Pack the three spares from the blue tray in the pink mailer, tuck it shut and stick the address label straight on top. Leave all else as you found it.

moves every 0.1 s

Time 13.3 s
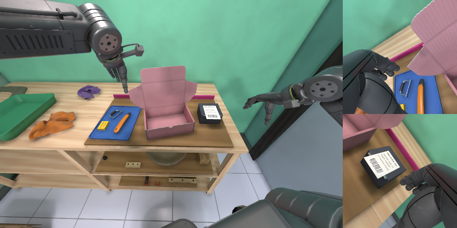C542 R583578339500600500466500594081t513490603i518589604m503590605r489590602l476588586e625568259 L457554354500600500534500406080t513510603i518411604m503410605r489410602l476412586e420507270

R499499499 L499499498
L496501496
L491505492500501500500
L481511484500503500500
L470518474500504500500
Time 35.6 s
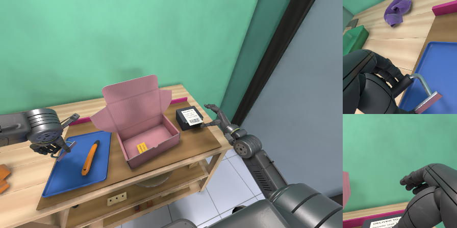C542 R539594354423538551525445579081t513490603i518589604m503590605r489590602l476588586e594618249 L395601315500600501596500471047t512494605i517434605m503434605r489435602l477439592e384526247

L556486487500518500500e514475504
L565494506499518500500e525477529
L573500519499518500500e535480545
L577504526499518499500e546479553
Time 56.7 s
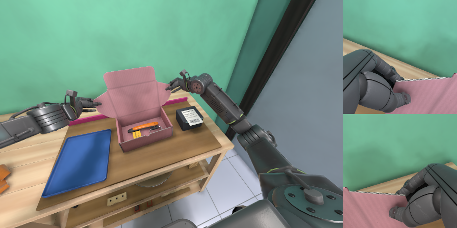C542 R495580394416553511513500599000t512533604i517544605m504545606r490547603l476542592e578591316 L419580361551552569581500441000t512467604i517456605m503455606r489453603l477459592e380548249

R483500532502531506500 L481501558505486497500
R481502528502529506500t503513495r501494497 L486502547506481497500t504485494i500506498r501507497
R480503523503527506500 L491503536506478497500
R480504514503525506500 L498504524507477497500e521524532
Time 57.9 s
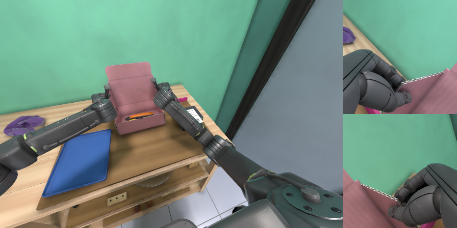C542 R481582399435535568572498569000t514533604i517546605m504544605r490544601l477541592e547604315 L422582378508535593600502491000t514466604i518455605m503456604r490457601l477460592e398567275

R488510482506505503500 L525509495507496501500e528564501
R494515480508503503500 L517515489509497502500e528579489
R499520478511500504500 L510521483511499504500e523578479
R503525477513498504500t500512495i500491496m500494497 L506526478514500505500t500486495m501506498r500499501e515564473
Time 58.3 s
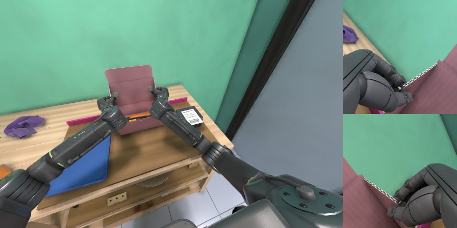C542 R480585393437525574575494566000t515534604i518547606m504546606r490544601l477541592e546609311 L427585375503526597600505495000t515466604i518453606m503454606r489457601l477460592e405587274

R506529477514497505500i500492497m500493497 L505530477515502506500e509552470
R507531479515496504500 L505532478515503506500e507544469
R507532481514496504500 L504533480515504506500e507540468
R507529484512496503500 L503530483512504505500e507533472
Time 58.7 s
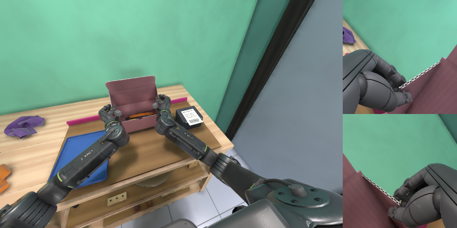C542 R483593387435509575574487566000t513534604i519547605m503546606r490544601l477541592e553616303 L428593368504510599599512495000t514466604i518453606m503454606r489456602l477460592e407601265

R505524487509496502500 L503524486509503504500e507525477
R503516492506497501500 L502516491506502503500e505516485
R501510495 L502510495
R499506498
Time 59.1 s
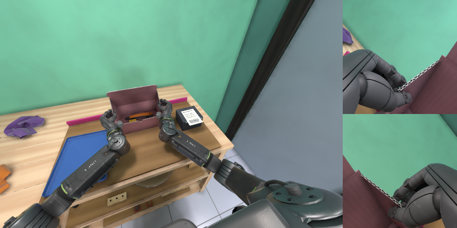C542 R484597384433502574573484567000t513533604i519546605m503545606r490544601l477541592e557619298 L429597365505502600599516494000t513466604i518453606m503454606r489456602l477460592e409608259

hold
hold
R500500500500500500500
hold
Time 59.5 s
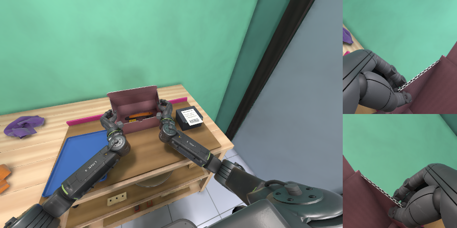C542 R484597384433501574573484567000t513533604i518546605m503545606r490544601l477541592e557619297 L429597365505502600599516495000t513466604i518453606m503454606r489456602l477460592e409608258

hold
Ri499492497m501493496
R499500499
Rt501507498i499496499m500497498
Rt500501500i500501500m499500500 Lt501487495i498510496m501507496r500501500
Rt500499500i500501500m499501500r500501500l500501500
Rt500499500i500502500m500502500r500502500l500502500
Rt501498500i500502500m500502500r500503500l500503500
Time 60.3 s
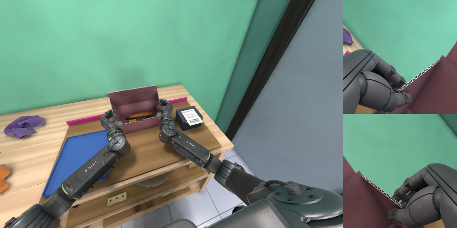C542 R484597384433501574573484567003t512531604i519547605m503547606r490545601l477542592e557620297 L429597365505502600599516495000t513466604i517454605m504454606r489457602l477460592e409608258

Rt500497500i500503500m500503500r500504500l500504500
Rt500496500i500505500m500506500r500506501l500507500
Ri499506500r500506501l500508500
Ri499504500m501503499
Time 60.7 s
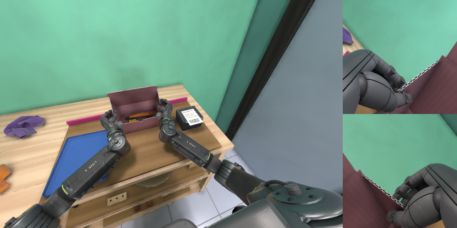C542 R484597384433502574573484567012t512528604i518552605m503552606r490551602l477549592e557620297 L429597365505502600599516495000t513467604i517454605m504455606r489457602l477460592e409608258

Rt500499500i499501500l500506500
R501502498t500494500i500504500m500504499r500506500l500507500
R501508495499500499500m500505500l500508500
R503511488499499498500
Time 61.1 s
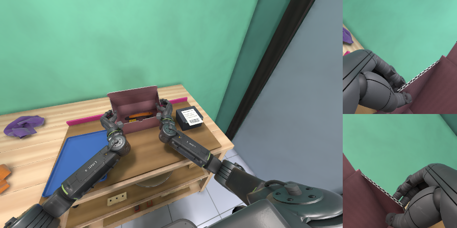C542 R484598383433502574573484567020t512523604i518556605m503556605r490556602l477557592e557620297 L429597365505502600599516495000t513467604i517454605m504455606r489457602l477460592e409608258

R507512479499498496500
R510501471500495490500e529500492
R511483465501491481500e541490500
R507465463504487472500e545478514
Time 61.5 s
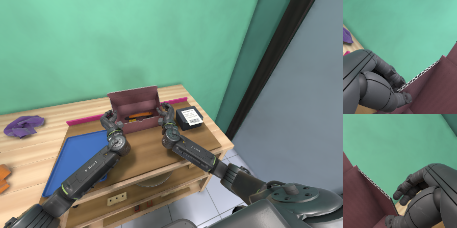C542 R487599376430509571568478570024t512521604i518558605m503558605r490558602l477560592e564620294 L429597365505502600599516494000t513467604i517454605m504455606r489457602l477460592e409608258

R499452466507485465500e541468526
R492446469510484461500e534459536
R487442472512483459500e525452542
R483443476513484458500e516447545
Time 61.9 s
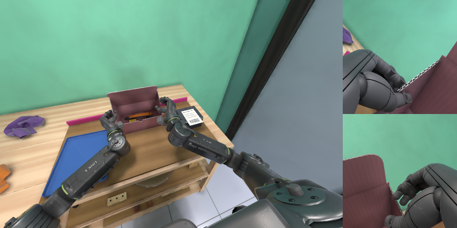C542 R485585366427531562543451575024t512521604i518558605m503558605r490558602l477560592e575610303 L429597365505502600599516495000t513467604i517454605m504455606r489457602l477460592e409608258

R479444480514485457500e505445546
R473448489516487457500e491444546
R465453498517489458500e478446544
R463460505517491463500e472451538
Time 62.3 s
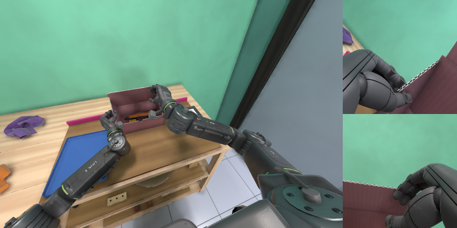C542 R478570362438552558505428569024t512521604i518558605m503558605r490558602l477560592e574594317 L429598365505502600599516495000t513467604i517454605m504455606r489457602l477460592e409608258

R467469507515494470500
R476478506511496479500
hold
hold
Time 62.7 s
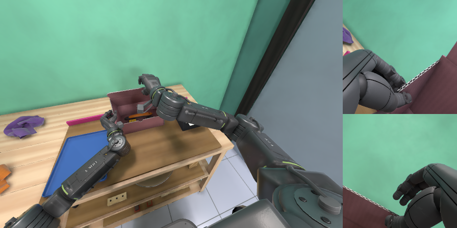C542 R470562364450559563481422559024t512521604i518558605m503558605r490558602l477560592e567583324 L429598365505502600599516495000t513467604i517454605m504455606r489457602l477460592e409608258

R498497500501499498500
hold
hold
hold
R498502501 Lt502479491i500513495m499508496r500502499
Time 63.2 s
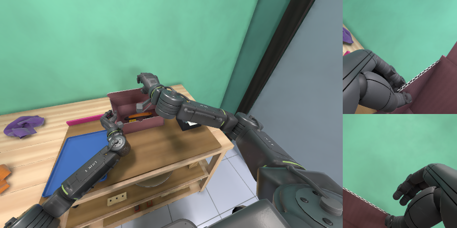C542 R469562364450560563479421558024t512521604i518558605m503558605r490558602l477560592e567583325 L429598364505502600599516494000t513467604i517454605m504455606r489457602l477460592e409608258

R497505504500501500500t501503500i500499500m500498500r500498500l500498500 Lt503476489i500515494m500509495
R494511509t501505500i500497500m500495500r500495500l500495500
R494515512 Lt502475488
R494515512t500503500i500497500 Lt498474487i492513494r501501500
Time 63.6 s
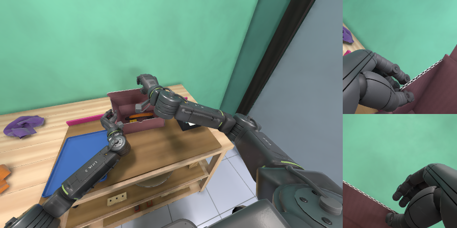C542 R468564366451560563479422558017t513525604i518555605m503554605r490554602l477556592e566584324 L429598364505502600599515494000t517467605i525456605m505457605r489459601l477460592e410608258

R496512509t500504500i500497500m500496500r500496500l500496500
R498507505i500497500m500495500r500495500l500495500
Rt500499500i500497500l500495500 Lt500476488i498515493
Ri500497500m500495500r500495500l500495500
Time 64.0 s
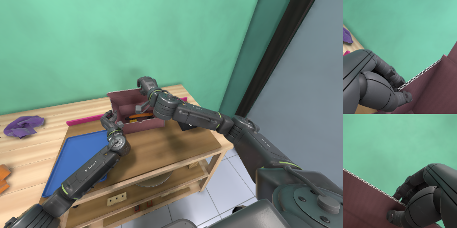C542 R467567369451560563480421558010t513528604i518552605m503549605r490549602l477551592e565586324 L429598365506502600599516494000t514466604i516455605m505456605r490458601l477460592e409608258

Ri500497500m500495500r500495500l500495500
Ri500497500m500495500r500495500l500495500
Ri500496500m500496500r500496500l500496500
Rm500497500
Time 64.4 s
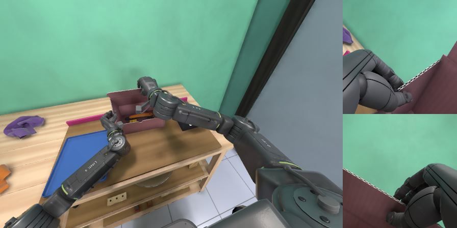C542 R467568369451560563480421558008t513526604i518548605m503543605r490544602l477545592e565586324 L429598365506502600599516494000t514466604i515455605m505456605r490458601l477460592e409608258

Ri500496500
Ri500496500r500499500
Ri500496500
Rt500504500i500499500m500499500 Lt499476488i502515493r500502499
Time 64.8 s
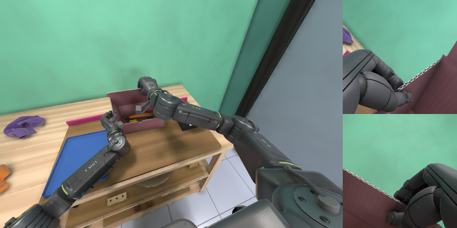C542 R467567369451560563480421558005t513526604i518544605m503542605r490542602l477544592e565586324 L429598365506502600599516494000t514466604i515455605m505456605r490458601l477460592e409608258

Rt501512497i499496498m500497499
Rt500505500i500498500m500501500
R500500499501500501500t500508498i500497499m500498499r500496500l500496500 Li500514494m499507497
R500501498505500502500t501517493i500492496m501495497
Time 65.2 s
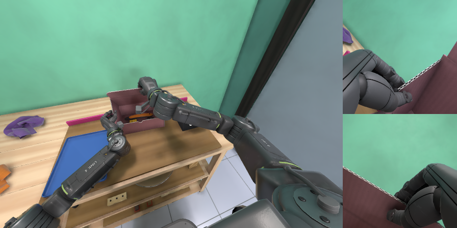C542 R467567369451560563480421558001t513529605i518542605m503541605r489541602l477543592e565586324 L429598365506502600599516494000t514466604i515455605m505456605r490459601l477460592e409608258

R501504497511500504500t503525488i499487493m501493496 L500501498499501500500
R502507495520501507500r501496498e506522488 Li502516493
R503511492528501510500i499487494m500493496r501495498l501498499
R503515491534501512500t502522490i500486494 Lt499476489i501515493
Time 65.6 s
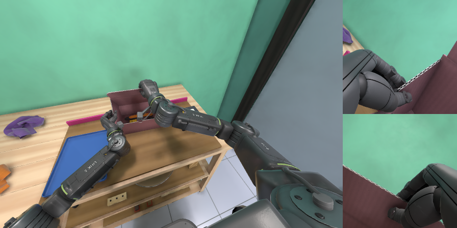C542 R468568368448545572485412545000t514531603i515542604m504541605r489539603l476541592e567591321 L429598364506503600599516494000t514466604i519455606m503456605r490459601l477460592e409608258

R504520491537500513500e501543472 Li497512495m500506497
R503525492538500512500e497538474 L500500499
R502529494536500511500e493528480 L499501499i500514494
R500531498530499509500
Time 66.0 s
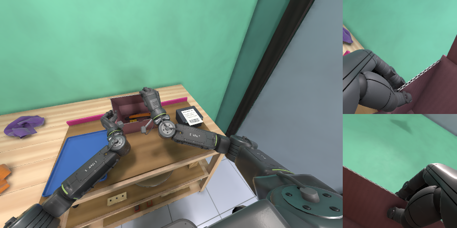C542 R469572366445508583497400508000t514531604i518542605m503540605r489539603l477542592e567603314 L429598365506503600599516494000t514466605i518455606m502456605r490459601l477460592e409608259

R498531501524499508500 Lt498481492i498511495m501504498
R497528504516498506500t500522490r502494497 Lt497492498i494504499m500501500r500500499
R496524505510499504500 Lt498499499i494499500m500498500r500499500
R496519506506499503500 L500501497t499501500i498499500m500499500r500498500l500498500
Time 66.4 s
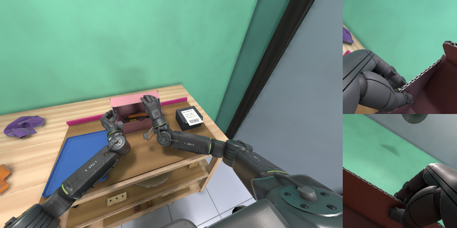C542 R468580366444486582504401486000t513531603i518541605m503541605r489540603l476541592e564605312 L429598365506503600599516494001t514468605i518454606m502456605r490458601l477460592e409608258

R496515507 L501504495t500501499i499498499m500498499r500497501l500497500e502507494
R497511507 L503509490t500501499i500498499m500498499r500497500l500497500e506514487
R498508506t502523490i498489495m501493497r502492496l502498499 L502514484499502500500t500505499i500496499m500494499r500493500l500494500e507519480
R498506505499500500500 L494514480496505502500t499508500i500492499m500490500r500492500l499486500e498517469
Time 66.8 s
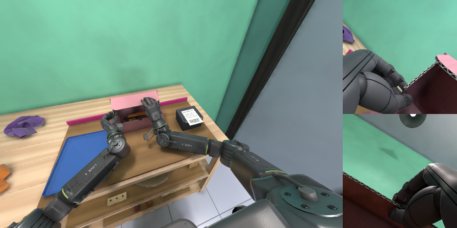C542 R468583368444482581506402482000t513530604i519540604m503541605r489541604l476540592e561606312 L429600363507504600598516493006t513470604i517450605m502452605r490454601l477456592e410611256

R499505504 L481509478491510505500t499497500i501502500m501502501r500501501l499497500e483508461
R499504504 L468496483485517509500t499495500m501504500r500502501l500501500
L460481491479522512500i501504500m501505500l501501500
R499503503t502525488r503492495l500501500 L462464506474525515500t500495500i500506500m500506500r500505500
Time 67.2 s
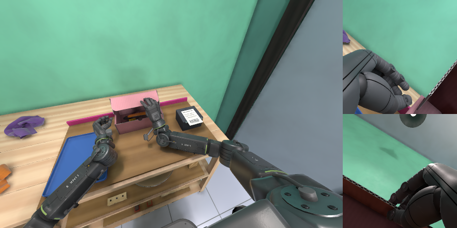C542 R467584369444482581506402482000t513529604i521538604m503540605r489540603l477539591e561606313 L422602357520518596595521477004t512469604i518451605m503452605r490453602l477452592e401610245

R499503503 L469451520471526518500t500496500i500505500e441419511
L480446530469525520500t500496500i500505500m500505500
Ri495491495r501494496 L488446535469524523500i500503499m501501499
L498452537469523525500t501489496i499507497m501503498l500501500
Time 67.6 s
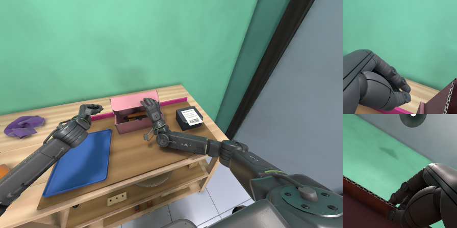C542 R467584369444482581506402482000t513529604i521538604m503540605r491540603l477540591e561606312 L415589364536551578580526446000t512465604i518455606m503457605r490458602l477449592e386586251

L507458538469522527500t503480491i499511495m501506497
L521467537470520529500t503480490i499512495
L534475534472519531500t502490496i499507498m500503499l500501500
R500502502 L548485528475518531500t501500500i500502500m499500500
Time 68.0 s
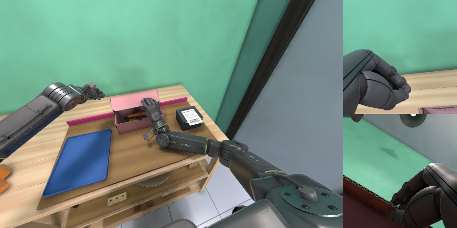C542 R467584369444482581506402482000t513529604i519539604m503541605r490541602l477540591e561606312 L419579375530582549558525422000t512461603i518456605m504458605r490458602l477450592e390566267

R500503502498500500500t502519493i498492496m501494497r500495497 L557494522478516529500e547462551
R499506503497500499500t501507498i499497499m500498499r500498499 L554501514483513525500t500500499
R499509503495500499500t500499500i500501500m500501500r501500500 L545506506488510520500m500501500
R499512503494500498500t500499500i500501500r500501500l500502500 L531508499493507513500
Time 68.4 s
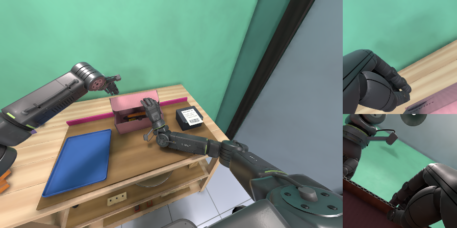C542 R467585369444484581505401484001t513528604i519541605m503543605r490543603l477541591e561606312 L434578380511596527538521410000t512464603i518456606m503457605r490458602l477451592e403556280

R499514502492500498500t500499500i500502500m500501500r500501500l500503500 L520509495496505508500
R500515501491500497500t500499499i500502499m500501499r500501499l500503500 L512507494t501497500i499502499
R501516499489500496500t500496499i501509500m500505499r500505499l500507500 L507506493
R501517498487500495500t500490499i501516500m500513498r501511499l499514500 L504506493500501501500i499502499
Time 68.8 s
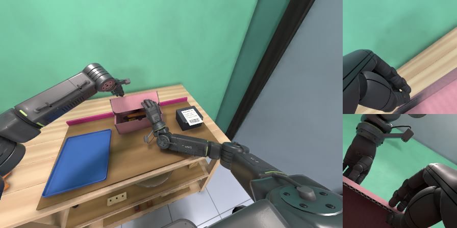C542 R467589369444492582502400492010t512524604i519545604m503549606r489549604l477544591e562607310 L440581378505597524533521408000t512464604i518457605m503458605r490458602l477451592e405555282

R501516497485500495500t501487500i499517501m500513498r500513498l499517501 L503507493
R502516497483500495500t500492500i498511500m500513497r501510498 L503507492t501497499
R502516496481500494500t500499501i498504500m500508498r501508497l501508500 L503508491
R502516496477500492500t500504501 L503509490t501497499
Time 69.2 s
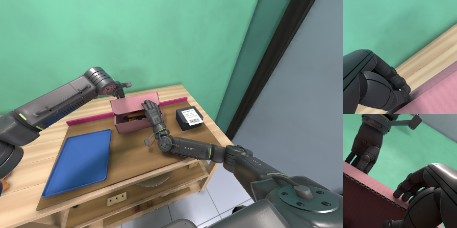C542 R468595368444508582497400508037t513514604i518561605m503566604r490566602l476561592e565609308 L441583376505597524532521408000t512463604i518456606m503458605r490458602l477451592e404557281

R502516496475500491500m501500500r500500498 L504511489
R501516497473499491500m500498501r500498500e510497499 L504512489i500503499
R501516497473499491500m500496502r500496500e508493504 L504513489
R500515498473499491500m499495502r499495500e506489508 L504514489t501499499
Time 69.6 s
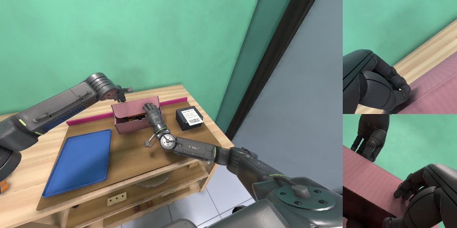C542 R468600366446534577488407534033t513518605i518561605m504566604r491567600l477563592e568609307 L442586373505597524532521408000t512463604i518456606m503457605r490458602l477451592e402559280

R500515498475500491500m499495502r499495501e504488510 L503514490
R500513498479500492500m499495501r499497502 L502512492
R500510499484500494500r499497501 L502509494
R500507499489499496500m500499501r499499501 L502506495
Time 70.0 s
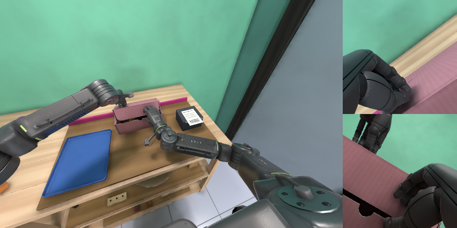C542 R469605365449555567481418554030t513518605i518561605m503559605r490560601l477563592e569606309 L442590370505597524532521408000t512463603i518456606m503458605r490458602l477451592e401561278

R500504500 L501503497
Rr500501502
Rm500502501r500502502
hold
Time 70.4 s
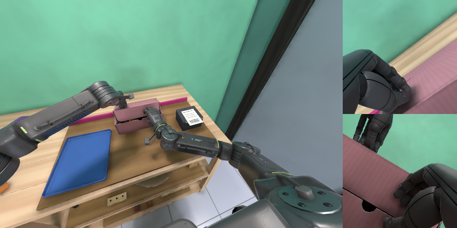C542 R469606365450559563480421558029t513518605i518561605m503559606r489559602l477563592e570605310 L443591370505597524532521408000t512463603i518456606m503458605r490458602l477451592e401561278

Rr500503501
Rm500502500
Rr500503500
Rm500502500
Rm500502500r500504500 L499501500
Rm500503500
hold
Lt501494498i499505498m501502499l500501500
Lt502485494i499510496m501505498
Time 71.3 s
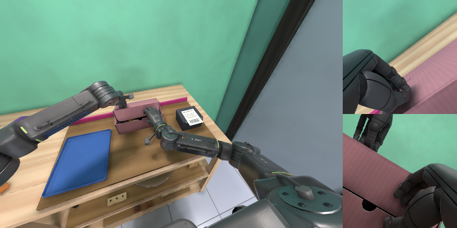C542 R469606365450559563480421558030t513518605i518561605m503560605r490561602l477563592e570605310 L442591370505597524532521408000t512463603i518456606m503458605r490458602l477451592e401561278

Lt502483492i499511495m501505497
L500500499t501493497i500506498m500502499
L500501499t501498499i499504498m500501499r500504500
R500501500 L501503498
